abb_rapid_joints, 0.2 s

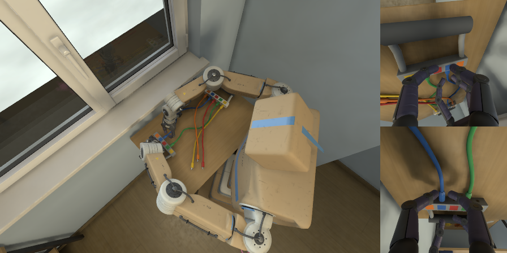R joints 99 3 -107 61 -63 13 1, 512 -65 38, 12 21 -97, -87 49 0, 18, tips 0 -18 146, 0 17 147. L joints 103 -1 -119 57 -43 27 -51, 534 13 54, 12 -40 -91, 83 -46 31, 21, tips 0 20 144, 0 -18 144. Torso joints 394. Base. Camera 241 261 1061, 15 -37 -92, -95 -32 -2
T_ROB_R: MoveAbsJ [99.3,2.9,-107.3,61.1,-63.3,13.1,1.2], vmax, fine, tool0;
T_ROB_R: g_MoveTo 17.8;
T_ROB_R: Set_thumb [0.0,-17.8,146.0];
T_ROB_R: Set_index [0.0,16.6,146.5];
T_ROB_L: MoveAbsJ [102.6,-0.5,-119.4,56.7,-42.8,27.4,-50.9], vmax, fine, tool0;
T_ROB_L: g_MoveTo 21.2;
T_ROB_L: Set_thumb [0.0,20.2,144.0];
T_ROB_L: Set_index [0.0,-17.6,144.1];
Set_torso [394.1];
Set_base [0.0,0.0,0.0];

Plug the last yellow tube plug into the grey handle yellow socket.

T_ROB_R: MoveAbsJ [101.8,4.4,-106.6,69.1,-63.6,13.1,2.2], vmax, fine, tool0;
T_ROB_R: g_MoveTo 17.2;
T_ROB_R: Set_thumb [0.0,-17.5,146.2];
T_ROB_R: Set_index [0.0,17.0,146.9];
T_ROB_L: MoveAbsJ [103.6,0.3,-120.9,56.4,-47.9,37.7,-51.1], vmax, fine, tool0;
T_ROB_L: g_MoveTo 29.2;
T_ROB_L: Set_thumb [0.0,23.5,145.3];
T_ROB_L: Set_index [0.0,-22.4,146.1];
Set_torso [398.4];
